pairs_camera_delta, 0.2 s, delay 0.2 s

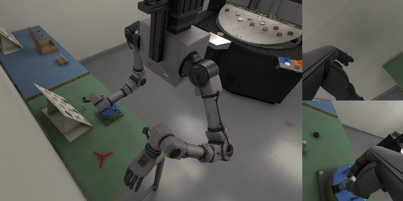R -370 39 1393, -5 67 74, 4 -74 67, 7, tips 14 34 124, 21 56 125, 5 55 125, -12 43 56, -28 40 51. L -56 303 790, -5 69 72, 73 -47 50, 96, tips 15 12 123, 26 -105 124, 5 -106 125, -16 -106 122, -40 -102 103. Base. Camera 1193, 5 -69 -72

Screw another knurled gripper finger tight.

R: position x=+0 y=-1 z=-1 rotation rx=+0.2 ry=-1.7 rz=-1.9 grip=+2 thumb thumb_x=+0 thumb_y=-1 thumb_z=+0 index index_x=+0 index_y=+1 index_z=+0 middle middle_x=+0 middle_y=+1 middle_z=+0 ring ring_x=+0 ring_y=+0 ring_z=+0 little little_x=+0 little_y=+0 little_z=+0 | L: position x=+0 y=+0 z=+0 | base forward=+0 left=+0 turn_left=+0.0
